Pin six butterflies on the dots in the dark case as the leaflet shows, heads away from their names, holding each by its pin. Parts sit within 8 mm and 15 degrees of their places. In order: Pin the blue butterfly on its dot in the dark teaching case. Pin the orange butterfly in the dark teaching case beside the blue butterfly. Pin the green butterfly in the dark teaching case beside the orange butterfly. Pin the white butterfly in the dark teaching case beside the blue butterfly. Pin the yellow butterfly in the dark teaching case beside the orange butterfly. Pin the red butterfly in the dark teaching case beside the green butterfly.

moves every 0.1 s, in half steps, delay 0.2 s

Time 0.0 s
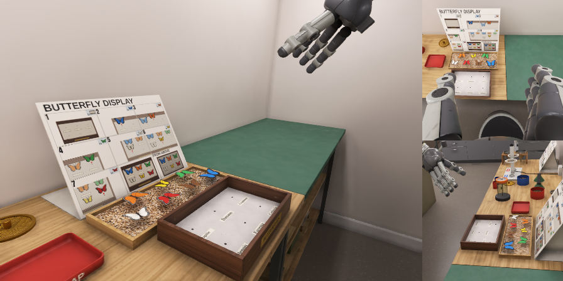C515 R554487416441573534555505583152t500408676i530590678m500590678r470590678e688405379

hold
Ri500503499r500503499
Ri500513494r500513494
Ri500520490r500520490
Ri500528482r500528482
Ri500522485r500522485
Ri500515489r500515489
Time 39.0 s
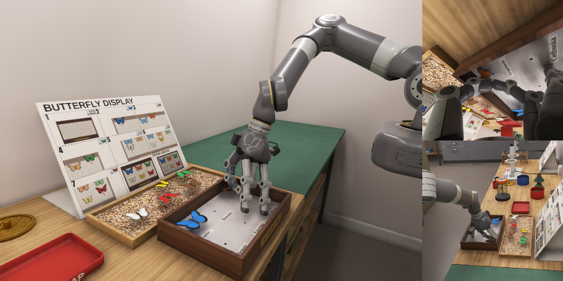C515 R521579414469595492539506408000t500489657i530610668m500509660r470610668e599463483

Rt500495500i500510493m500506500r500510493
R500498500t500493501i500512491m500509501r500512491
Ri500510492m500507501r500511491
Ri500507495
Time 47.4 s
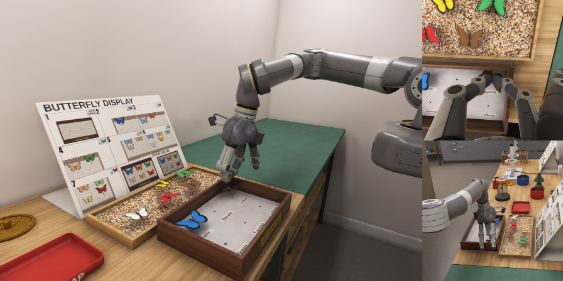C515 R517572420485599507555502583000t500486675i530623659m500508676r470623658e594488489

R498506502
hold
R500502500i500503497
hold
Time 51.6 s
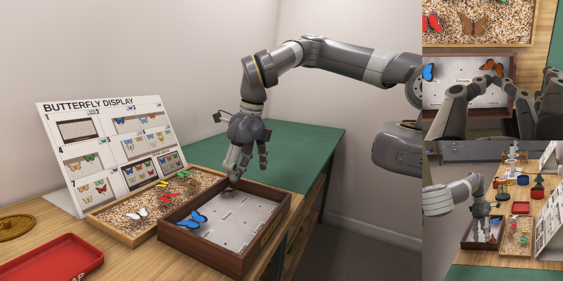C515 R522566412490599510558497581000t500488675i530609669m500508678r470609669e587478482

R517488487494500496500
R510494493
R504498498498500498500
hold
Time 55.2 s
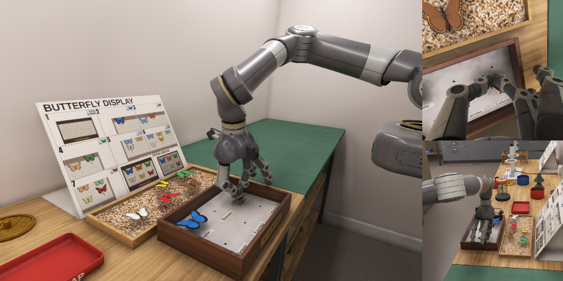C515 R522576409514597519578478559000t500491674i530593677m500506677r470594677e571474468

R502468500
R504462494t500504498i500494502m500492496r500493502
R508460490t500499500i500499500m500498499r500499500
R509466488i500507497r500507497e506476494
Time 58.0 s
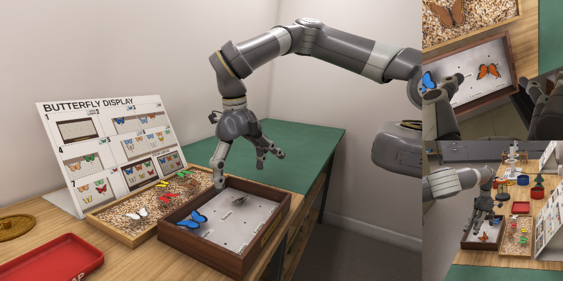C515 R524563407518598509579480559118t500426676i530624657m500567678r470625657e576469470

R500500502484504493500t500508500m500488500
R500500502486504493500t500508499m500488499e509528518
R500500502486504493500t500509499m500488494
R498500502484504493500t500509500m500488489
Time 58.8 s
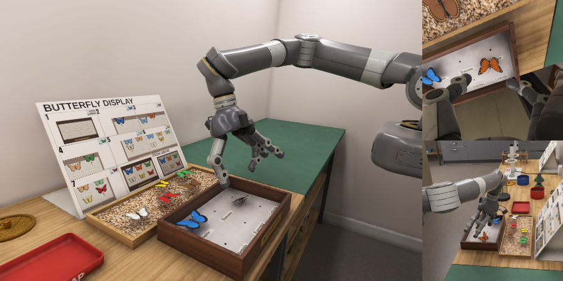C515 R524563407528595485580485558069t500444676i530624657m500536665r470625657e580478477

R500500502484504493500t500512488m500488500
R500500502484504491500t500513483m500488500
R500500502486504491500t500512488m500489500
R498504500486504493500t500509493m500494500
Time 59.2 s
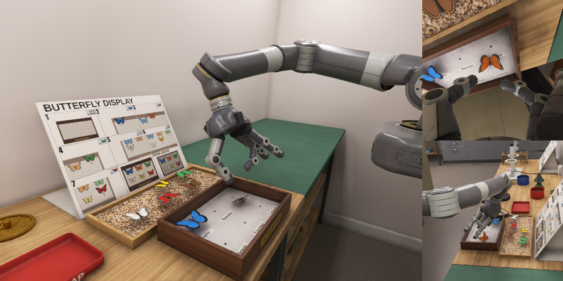C515 R524563407533591474581486557042t500458668i530624657m500523660r470625657e581483479

R500510500486504493500t500507498m500496500
R500516502486504491500t500505500e500536506
R500522502488502493500t500505501e500540506
R498524500490502496500t500510500
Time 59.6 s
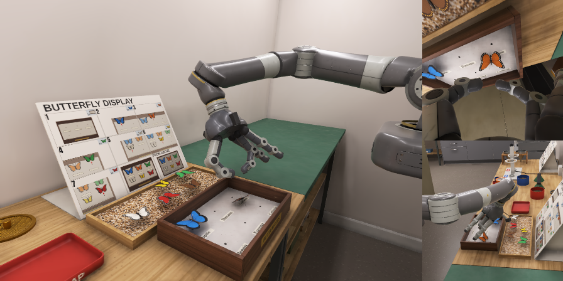C515 R524564407538585464582487556023t500469657i530624657m500515660r470625657e582487481

R500522500492502496500t500503500m500499499
R500516500t500504498i500497503m500495497r500498502
R500512500498500498500t500505500i500501500m500501500r500499500
R500506500m500501501
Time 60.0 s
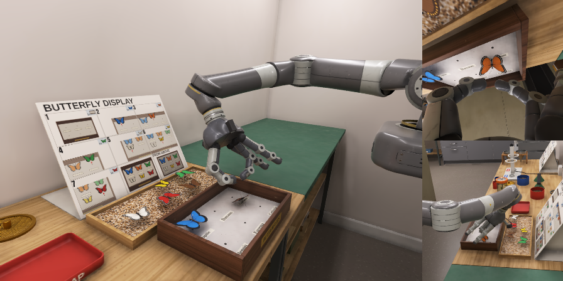C515 R524569407541581458582488555015t500476658i530624657m500514660r470625657e581495482

Rt500505501i500501499r500501499
Rt500501500m500499500
Rt500503498i500496503m500495497r500502498
Rt500503500i500501500m500501500r500505496
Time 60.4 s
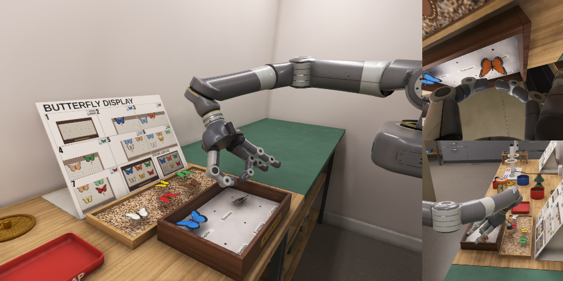C515 R524570407541580457582487556010t500481658i530625657m500514660r470620661e581496482

R500506502500502502500
R502514504
R502520504500502504500m500501501
R502522504r500502498
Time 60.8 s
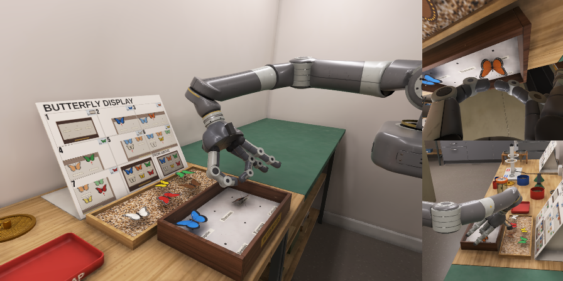C515 R524571407540581457583488555008t500483658i530624657m500514660r470623659e581496482

R504522504
R504522500500500502500
R504518496e506518504
R506512494e506514504
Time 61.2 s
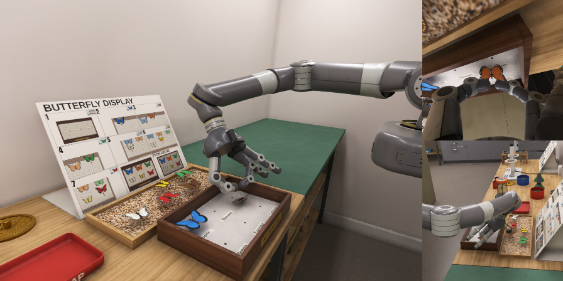C515 R524576408539581457583489554008t500483658i530624657m500514660r470623659e583499483

R504508496e502506502
R502506496e502506500
R502504496
hold
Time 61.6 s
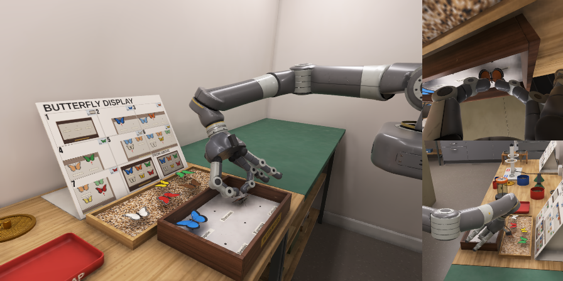C515 R525579407538582457583490554008t500483658i530624657m500514660r470623659e584502483

hold
R500500500
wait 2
Rt500505500m500495500r500502498
hold
Rt500505500m500495500
Rt500505500m500495500
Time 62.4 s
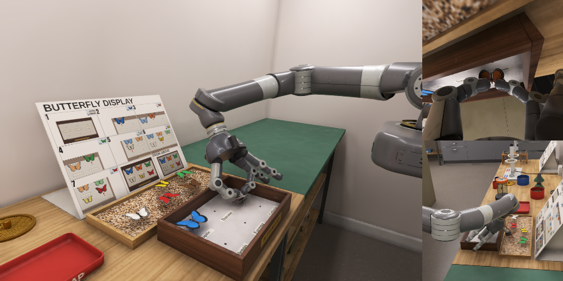C515 R525579407538582457583490554006t500484658i530624657m500514660r470623659e584503483

Rt500501499i500500501m500498499
Rt500502497i500496504m500494496r500500499
Rt500504496i500493506m500490494r500496503
Rt500506496i500491507m500490494r500493506
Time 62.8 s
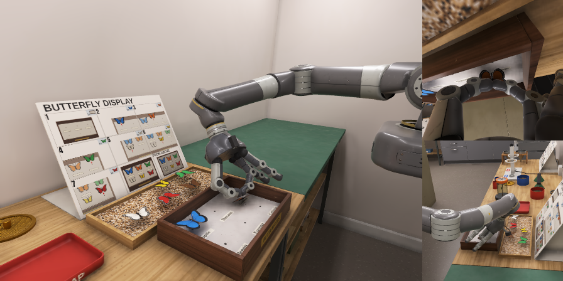C515 R525579407538582457583490554000t500489658i530625657m500509661r470622660e584503483

Rt500504498i500491507m500494497r500494505
R500500500i500492506m500493496
Rt500505498i500492505m500492496r500497502
Ri500492505m500491495r500497502
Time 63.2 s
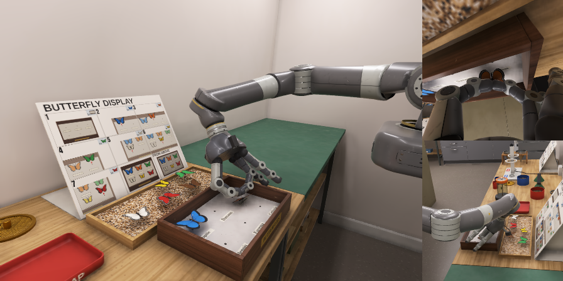C515 R525579407538582457583490554000t500489657i530616664m500507659r470614666e584503483

R500498502t500506497i500492505
Ri500492505m500490495r500499500
Ri500492505
hold
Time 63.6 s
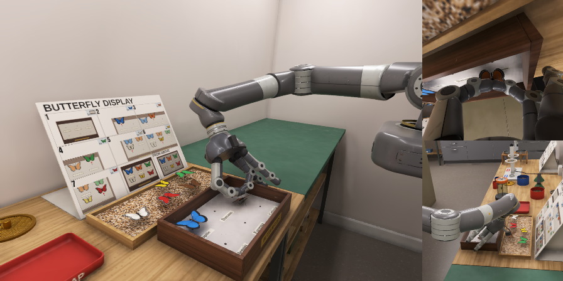C515 R525579407538582457583490554000t500490657i530607670m500507659r470608671e584502483

hold
hold
hold
hold
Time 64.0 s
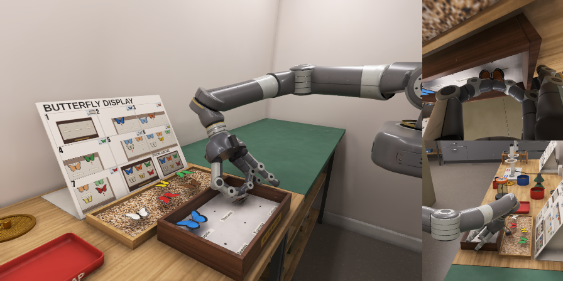C515 R525579407538582457583490554000t500490657i530599675m500507660r470602674e584502484

R500496500
R500494500
R500490500
R500486500
R500476500
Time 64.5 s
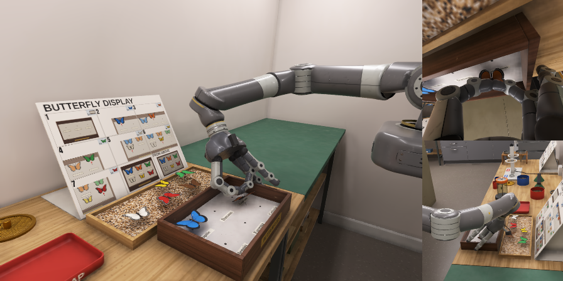C515 R525578407538582457583490554000t500490657i530599675m500507660r470602674e584502484

R500466500500502502500
R500460498504504504500
R500458494508506508500e518466509
R501460488511512517500e529466515
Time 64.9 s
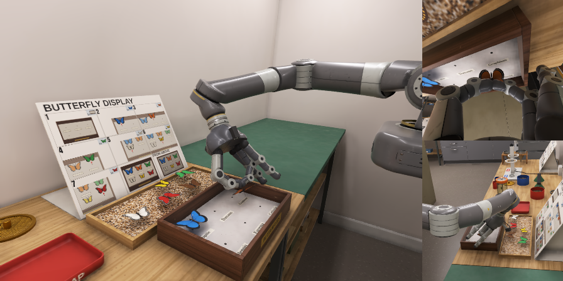C515 R525572407537582457584491554000t500490657i530599675m500507660r470602674e584498484

R501466484515520523500e537460518
R501470478519528529500e541450516
R499474472522534533500e543444514
R500478468520536535500
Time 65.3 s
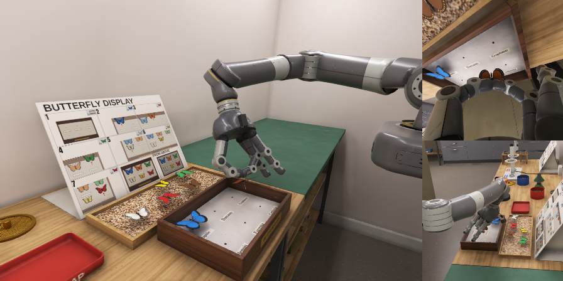C515 R525564404520590462591498542000t500490657i530599675m500507660r470602674e590490487

R500482468516536531500
R502486468513536521500
R500488468511534511500e486430467
R500492468512534505500e470434454
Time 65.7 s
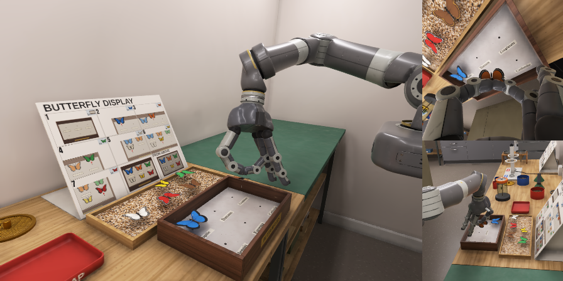C515 R524560398489596475597516518000t500490657i530599675m500507660r470602674e597476487

R500496468512534505500e467434448
R500498468512534505500e465436442
R500500468512532505500
R498504468514532495500
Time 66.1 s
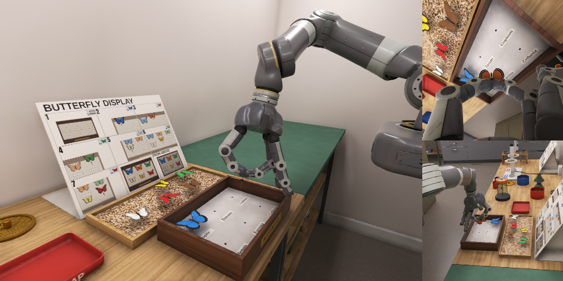C515 R524559391480597488598520493000t500490657i530599675m500507660r470602674e591461478

R500506470515534483500
R498506470517532477500e436474411
R499508474519526473500
R499508480517522473500
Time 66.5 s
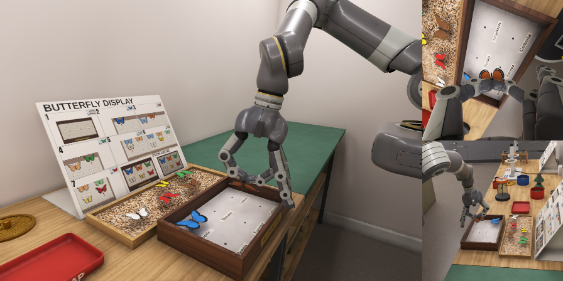C515 R524560384485599503594515470000t500490657i530599675m500507660r470602674e581448461

R499506484515518477500
R501504490511512485500
R500502494508506490500
R500502498
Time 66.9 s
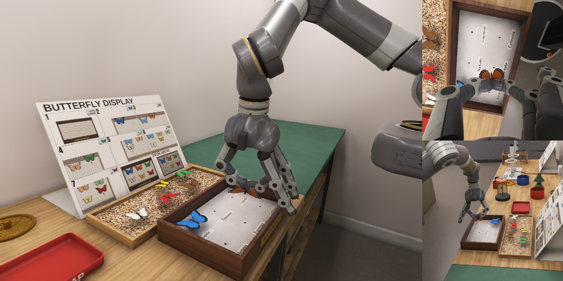C515 R524561380505599516590503457000t500490657i530599675m500507660r470602674e569447444

hold
hold
hold
hold
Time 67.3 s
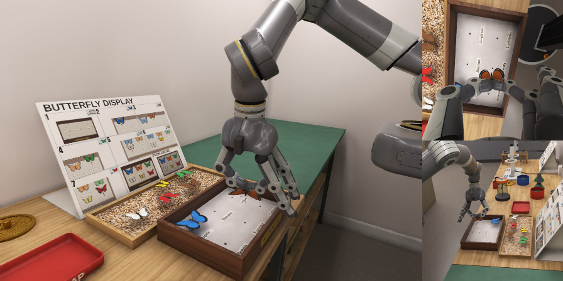C515 R524562380508598519590501455000t500490657i530599675m500507660r470602674e566448440

R504510504502500500500
R506524508506500500500
R508536508508500500500e484516493
R508544506506500502500e480522495
R504544506504500502500e482522495
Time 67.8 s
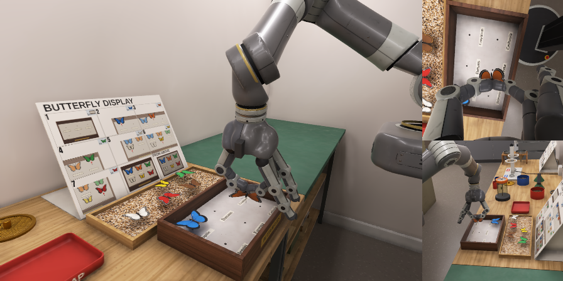C515 R524564381508597521590502456000t500490657i530599675m500507660r470602674e566448439

R502538504e484522495
R502530502e488518497
R502520500e492512500
R500512500e494510500
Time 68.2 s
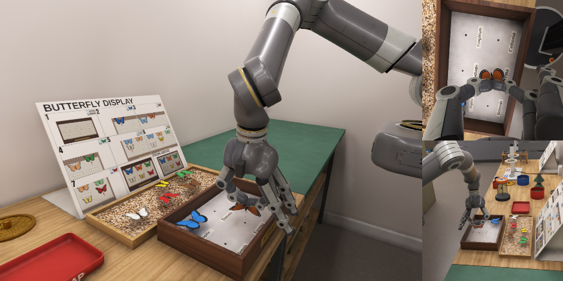C515 R525574382507597524589504455000t500490657i530599675m500507660r470602674e562453438

R500510500500500500500
hold
hold
Rt500503498m500494497r500503498
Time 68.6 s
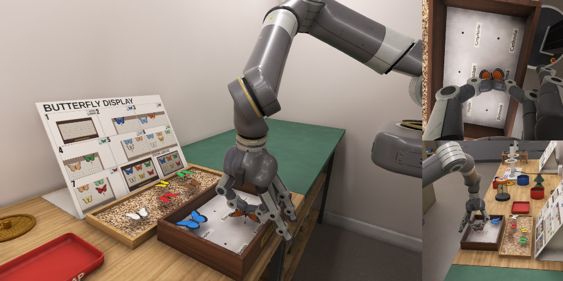C515 R526577382507597524590505456000t500490657i530599675m500507660r470602674e560455438

Rt500500499m500499500r500501500
Rt500498500m500501500
Rt500497500m500503500r500501499
Rt500496500m500505500
Rt500494500i500507496m500507500r500507496
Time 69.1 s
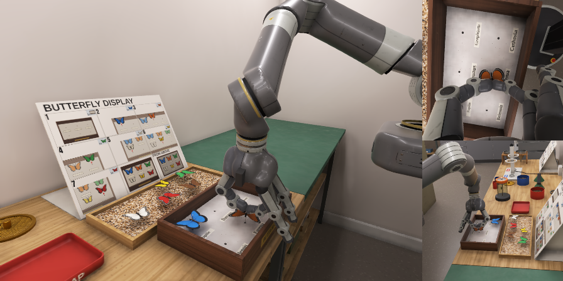C515 R526577382507597524590505456000t500489657i530599675m500507660r470602674e560455438

Ri500514491r500515490
Rt500498501i500515491
Ri500515490r500510493
Ri500513490r500507494
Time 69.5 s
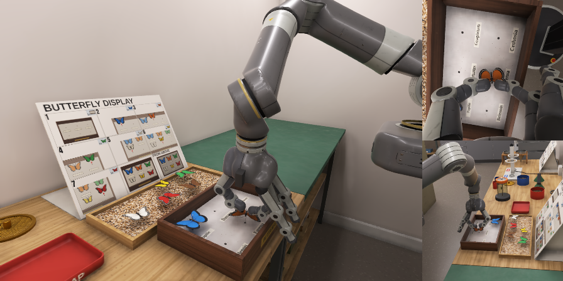C515 R526577382507597524590504456007t500483657i530607670m500514660r470611668e560456438

Ri500507494r500506495
Ri500505496
R500498500i500505496
R500492500r500505496
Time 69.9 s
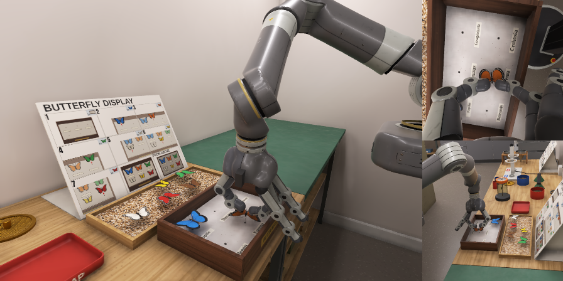C515 R526577382507597524590504456008t500483658i530619662m500514660r470618663e560456438

R500484500i500504496r500504496
R502476500
R502472500
R500476502500496500500
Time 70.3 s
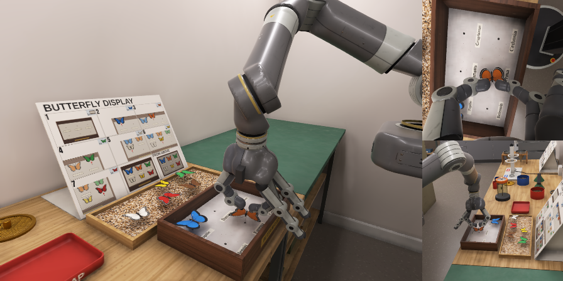C515 R526575382507597524589505456008t500483658i530624658m500514660r470623659e561454438

R500484500498490498500
R502490500496482496500e503508516
R504492500494474494500e503514524
R504492500492464492500e505518528
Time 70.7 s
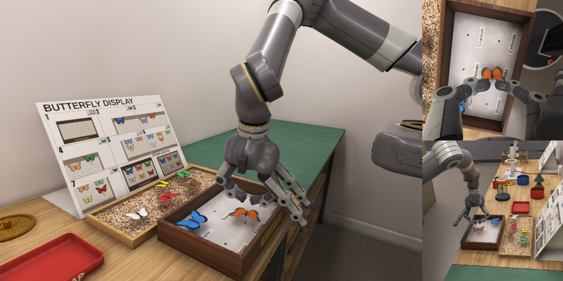C515 R526570382507597523592503460008t500483658i530624657m500514660r470624657e563451438

R506494500492456492500e504522532
R506496500490452494500
R506498498490452494500
R506498498490452494500e504530536
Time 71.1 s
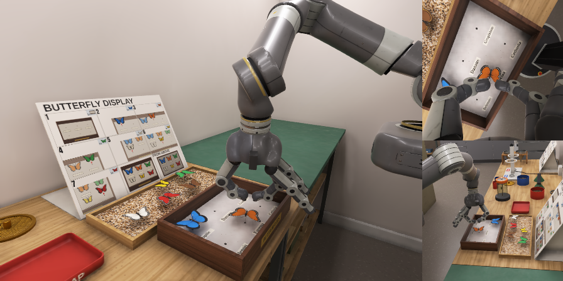C515 R527569382506598520599496489008t500483658i530624657m500514660r470624657e564455445

R506500498490450494500
R504500500490450494500e504538536
R506500500492450494500
R506502500492452496500e504540532
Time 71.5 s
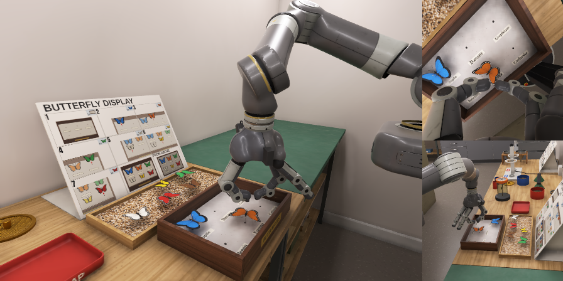C515 R528568382504599514596492528008t500483658i530624657m500514660r470624657e565461453

R506502498490452498500
R506502500490450498500
R504502500492450498500e507542528
R504502498492456498500
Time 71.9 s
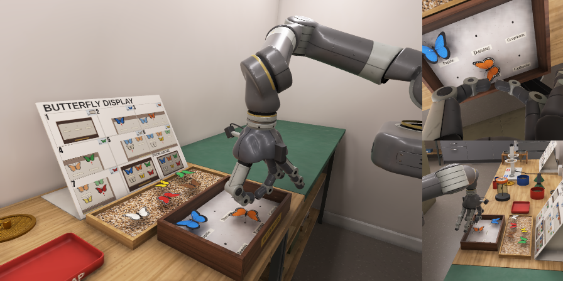C515 R529569381503600509578492562008t500483658i530624657m500514660r470624657e566470460

R504502500494462498500e505536520
R504500498496468500500
R504500498496476500500
R502500500496484500500
